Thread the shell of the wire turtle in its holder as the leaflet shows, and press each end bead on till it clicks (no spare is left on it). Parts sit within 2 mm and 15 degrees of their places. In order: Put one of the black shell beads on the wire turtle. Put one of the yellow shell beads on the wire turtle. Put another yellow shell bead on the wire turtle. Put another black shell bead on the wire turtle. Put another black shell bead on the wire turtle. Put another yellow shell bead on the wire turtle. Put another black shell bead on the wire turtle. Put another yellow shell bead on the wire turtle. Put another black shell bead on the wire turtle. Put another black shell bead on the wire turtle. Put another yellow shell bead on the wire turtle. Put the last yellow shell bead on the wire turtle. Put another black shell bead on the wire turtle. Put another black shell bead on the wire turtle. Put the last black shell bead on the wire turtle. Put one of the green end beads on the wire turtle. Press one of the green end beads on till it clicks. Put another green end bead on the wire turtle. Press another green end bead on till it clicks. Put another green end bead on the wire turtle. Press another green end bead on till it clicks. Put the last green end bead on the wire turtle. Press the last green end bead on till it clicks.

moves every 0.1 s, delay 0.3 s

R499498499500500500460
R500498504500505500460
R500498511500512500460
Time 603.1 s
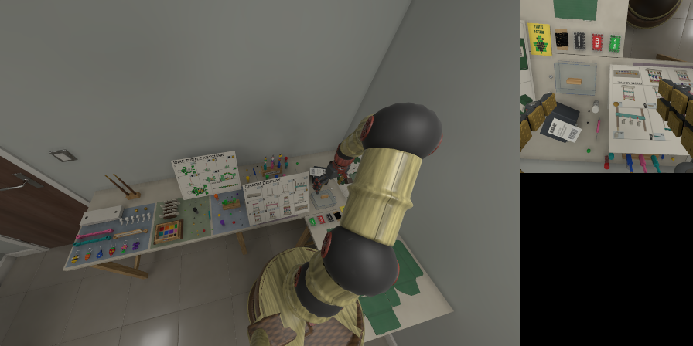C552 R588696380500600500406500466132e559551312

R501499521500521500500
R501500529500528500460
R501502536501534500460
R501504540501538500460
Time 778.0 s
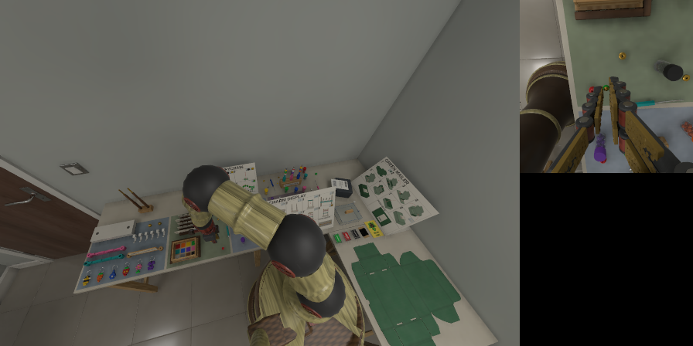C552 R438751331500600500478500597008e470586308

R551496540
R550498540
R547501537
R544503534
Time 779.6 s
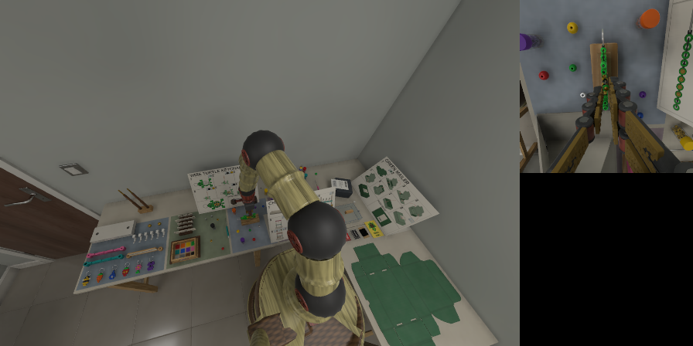C552 R484749368501600500477500597008e502582333

R502506497
R502507498
R502505498
hold
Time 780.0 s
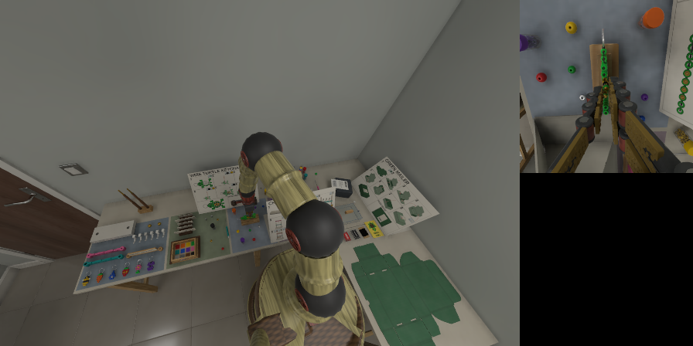C552 R484752367501600500477500597008e501585334

hold
hold
R501499500500500500507
hold
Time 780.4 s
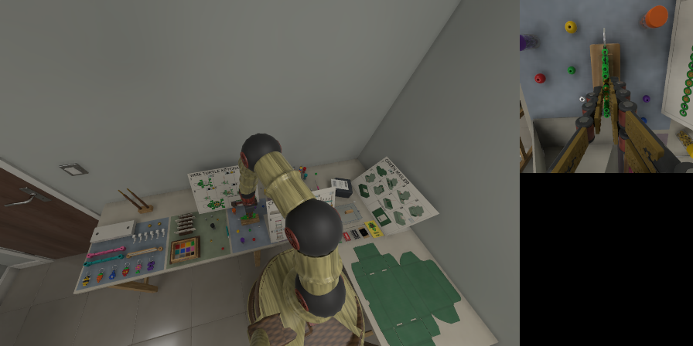C552 R484754367501600500477500597008e500586335

hold
hold
hold
hold
hold
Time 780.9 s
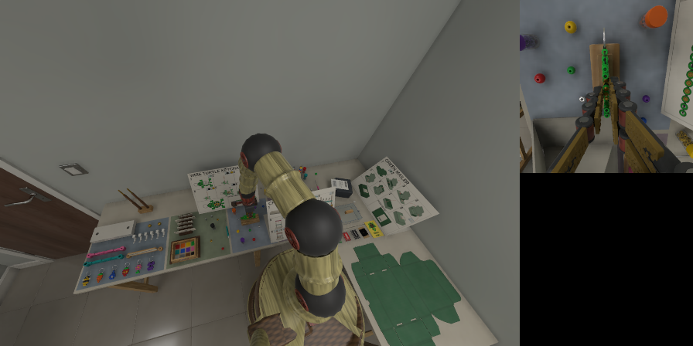C552 R484754367501600500477500597009e500586335

R501497499500499500500
R501496499
hold
hold
hold
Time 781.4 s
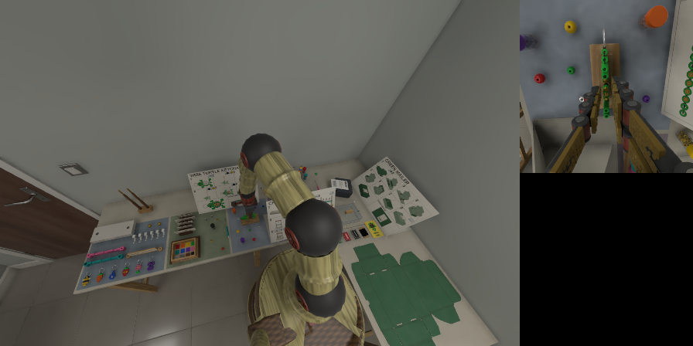C552 R484754367501600500476500597015e501586335

R501498499500500500485
hold
hold
hold
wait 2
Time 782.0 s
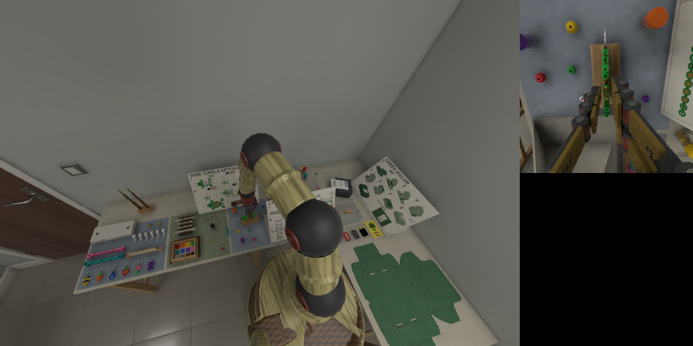C552 R484753367501600500476500597014e501586335

hold
hold
hold
hold
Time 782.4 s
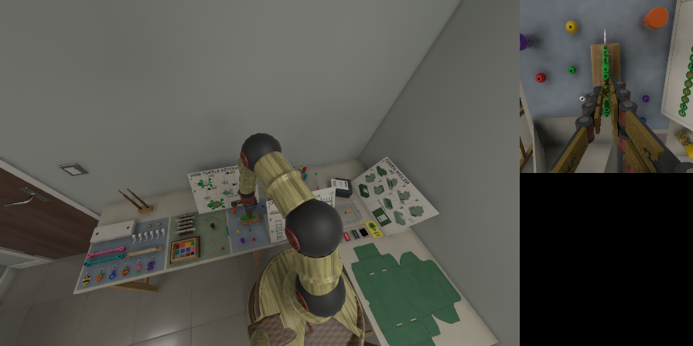C552 R484753367501600500476500597008e500586335

R502500499
R502503498
R503506497
R503508496
R503509496
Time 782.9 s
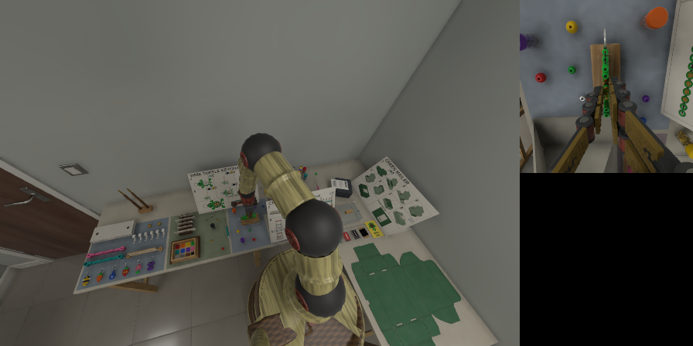C552 R484754367501600500476500597008e501586335

hold
hold
R503503498
R502499500
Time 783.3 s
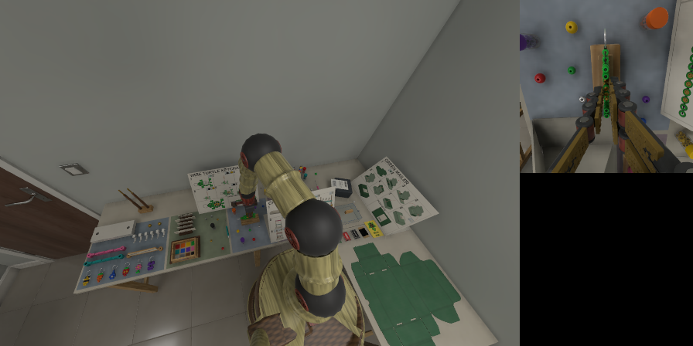C552 R483754368500600501476500597007e500586336

R502496500
R502494500
R502494499
hold
